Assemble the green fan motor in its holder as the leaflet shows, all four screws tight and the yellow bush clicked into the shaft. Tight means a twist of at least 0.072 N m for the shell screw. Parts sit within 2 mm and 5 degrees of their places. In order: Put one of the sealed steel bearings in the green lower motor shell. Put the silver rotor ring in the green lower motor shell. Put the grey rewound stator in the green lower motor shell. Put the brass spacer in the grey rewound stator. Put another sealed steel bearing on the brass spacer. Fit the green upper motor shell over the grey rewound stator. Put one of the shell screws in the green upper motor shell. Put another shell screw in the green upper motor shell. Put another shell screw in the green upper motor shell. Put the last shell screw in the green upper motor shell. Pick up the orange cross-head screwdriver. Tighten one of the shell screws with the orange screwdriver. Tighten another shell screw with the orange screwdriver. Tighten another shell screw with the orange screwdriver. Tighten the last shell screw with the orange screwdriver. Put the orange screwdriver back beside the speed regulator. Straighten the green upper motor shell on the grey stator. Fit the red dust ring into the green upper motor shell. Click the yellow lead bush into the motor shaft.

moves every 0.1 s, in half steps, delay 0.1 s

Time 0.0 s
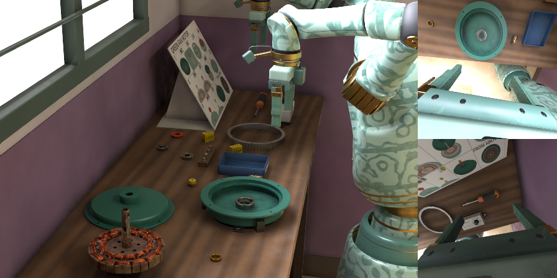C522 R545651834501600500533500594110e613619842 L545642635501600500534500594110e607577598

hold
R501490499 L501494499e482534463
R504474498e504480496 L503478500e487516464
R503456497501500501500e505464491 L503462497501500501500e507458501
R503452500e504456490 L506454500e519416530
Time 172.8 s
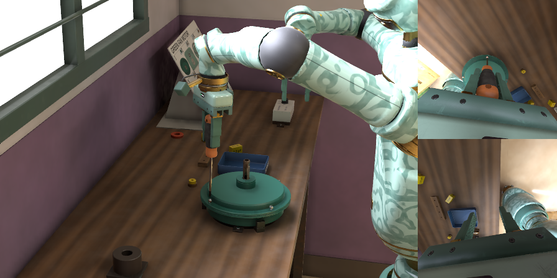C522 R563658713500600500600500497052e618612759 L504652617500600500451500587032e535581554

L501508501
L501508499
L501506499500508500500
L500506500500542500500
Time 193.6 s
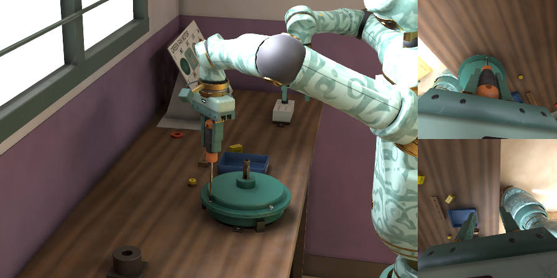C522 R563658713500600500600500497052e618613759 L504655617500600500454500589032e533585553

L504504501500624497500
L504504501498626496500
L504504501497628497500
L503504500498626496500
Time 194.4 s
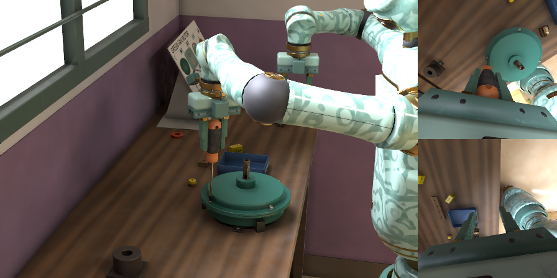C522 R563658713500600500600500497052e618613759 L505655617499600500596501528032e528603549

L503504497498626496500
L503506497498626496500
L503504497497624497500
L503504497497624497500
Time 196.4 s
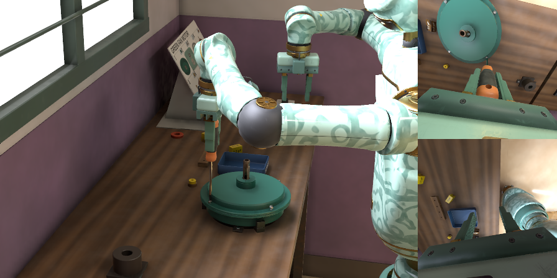C522 R563658713500600500600500497052e618612759 L505654616500600500483500401032e526612549

L501496501501376501500
L501496501501380501500
L501496501503378503500
L501498501503378503500
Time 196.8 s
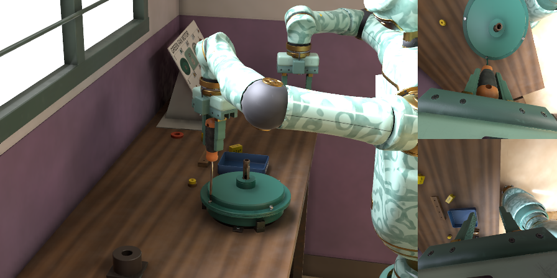C522 R563658713500600500600500497052e618612759 L505654617500600500567500426032e528603549

L501498501503378500500
L501498501503378500500
L499498501501378501500
L499498501501378501500
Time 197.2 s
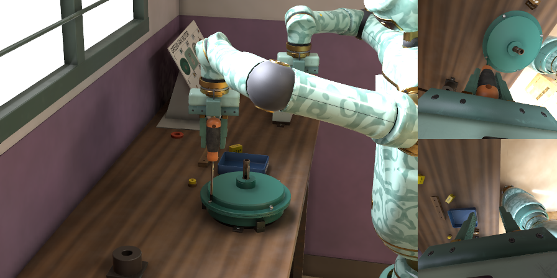C522 R563658713500600500600500497052e618612759 L505654617501600500600499506032e530594550

L499498501503378503500
L499498499503376503500
L499496499501376501500
L499496499501378501500e511474515
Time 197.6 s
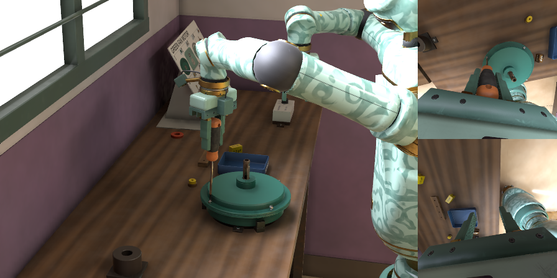C522 R563658713500600500600500497052e618612759 L504654617500600500557500582032e533586552

L499498499503378503500e504490504
L497502497503380503500e500500500
L498508496501392501500e499502501
L501510499501408501500e497504500
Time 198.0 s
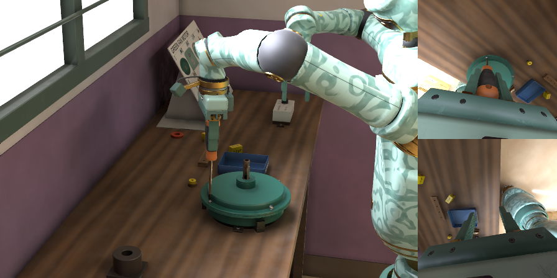C522 R563658713500600500600500497052e618613759 L504654617500600500472500596032e535582554

L501510499501440501500e497504500
hold
L500510500501532499500
L501510501499580499500
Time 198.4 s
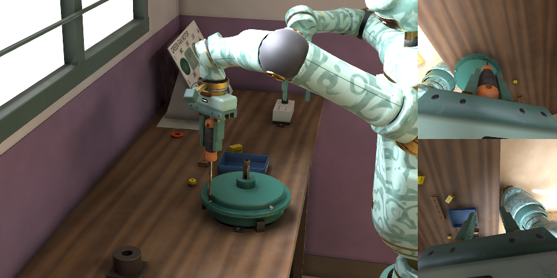C522 R563658713500600500600500497052e618612759 L504654617500600500433500574032e535582554

L503510503499608499500
L503510503500618497500
L504510501498624496500
L504510501498626496500
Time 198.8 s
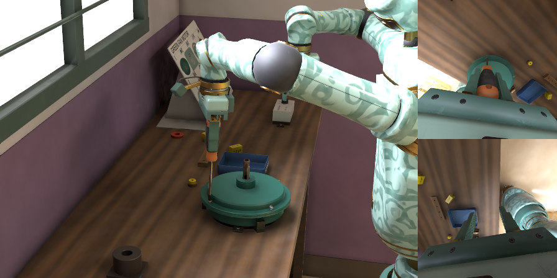C522 R563658713500600500600500497052e618612759 L504654617499600500495500600032e532589552

L506510500498626496500
L504510498498626496500
L504512498498626496500
L504512498497624495500
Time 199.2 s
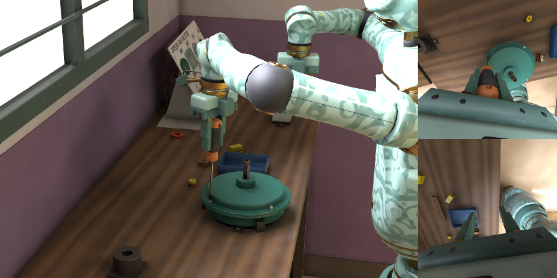C522 R563658713500600500600500497052e618612759 L505654618499600500575501566032e529598549

L504512498497626495500
L503512497498626496500
L502512494498626496500
L501512496497626497500
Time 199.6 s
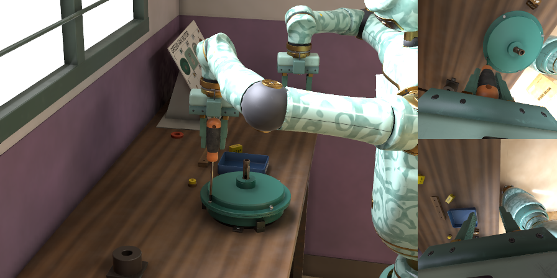C522 R563658713500600500600500497052e618612759 L505654617499600500598501483032e527606549

L501512496497624497500
L500512497497624497500
L498512496497624497500
L497512497497626497500
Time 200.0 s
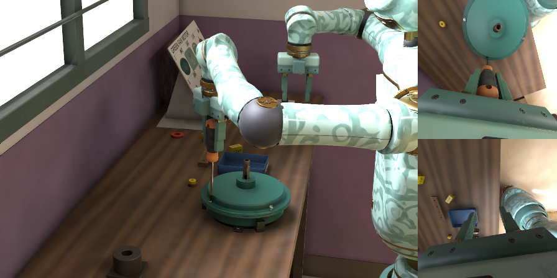C522 R563658713500600500600500497052e618612759 L505654617500600500548500412032e526614549

L497512497499626499500
L497512497499626499500e499532504
L496512499499626499500e500522503
L497512500499616499500e500516503
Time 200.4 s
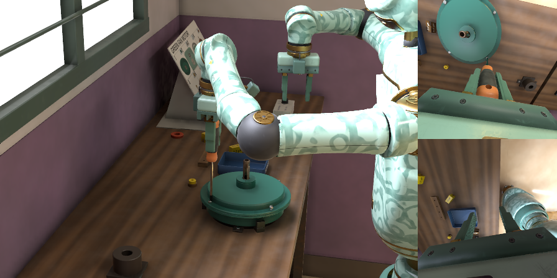C522 R563658713500600500600500497052e618612759 L505654616500600500461500408032e526621551

L497512500500574500500e500514500
L499510499500532500500
hold
hold
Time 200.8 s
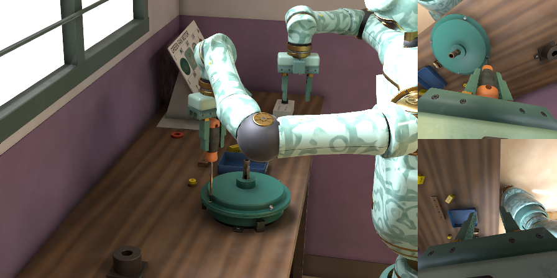C522 R563658713500600500600500497052e618613759 L504654616500600500418500442032e526622552

L500504497501452501500
L501496499501402501500
L503496497501380501500
L503496497501378501500
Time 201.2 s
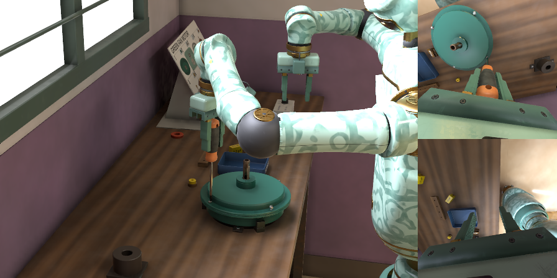C522 R563658713500600500600500497052e618613759 L504654616500600500443500418032e526618550

L504496498501378501500
L503496500501378501500
L501498501503378503500e507462495
L501498501503378503500
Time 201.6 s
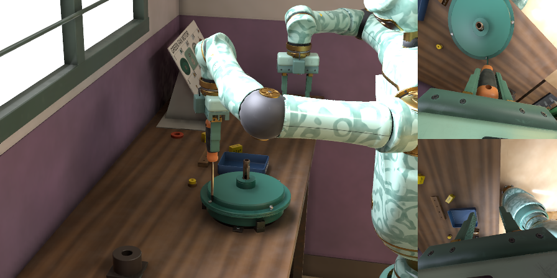C522 R563658713500600500600500497052e618612759 L505654616500600500528499404032e527608549

L501498501501378501500
L501498501503376500500
L500498503503380503500
L500498503503378503500
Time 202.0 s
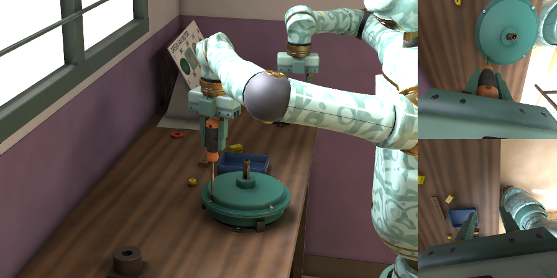C522 R563658713500600500600500497052e618612759 L505654617500600500593500463032e529599549

L500496503501378501500
L500496500503378500500
L499498499501378501500
L499498499501378501500
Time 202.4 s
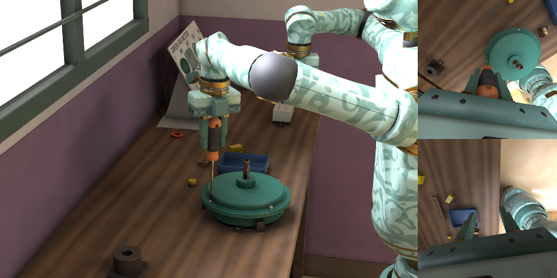C522 R563658713500600500600500497052e618612759 L505654617500600500587500549032e531591551

L497498500503378503500
L499498499503378503500e515468510
L499500499503376503500e507484507
L497502497501380501500e500500500
